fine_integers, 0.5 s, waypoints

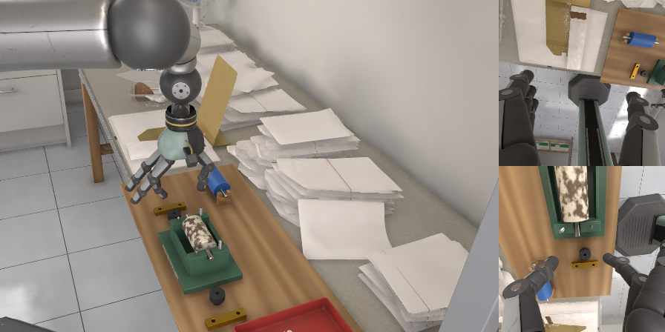R 494 -199 127, -1 -1 -100, -100 7 0, 64, tips 0 -43 145, 23 102 130, 0 38 146, -23 102 129. L 544 134 320, 0 0 -100, 0 -100 0, 126, tips 0 76 145, 23 -74 147, 0 -74 147, -23 -74 147. Base. Camera 174 -1005 726, 43 73 -53, 88 -48 6
49376,-19918,12656,21360,-22887,56,6366,0,-4342,14520,2303,10203,12959,0,3795,14626,-2303,10196,12947,54374,13358,32039,31415,-1,-32,12610,0,7573,14486,2303,-7403,14656,0,-7403,14656,-2303,-7403,14656,0,0,0

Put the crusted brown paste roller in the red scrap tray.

49164,-29317,11960,21356,-22893,33,5709,0,-3902,14519,2303,10246,12868,0,3659,14712,-2303,10316,12854,54348,13280,32052,31430,-2,-30,12610,0,7573,14486,2303,-7403,14656,0,-7403,14656,-2303,-7403,14656,-13,11,-1
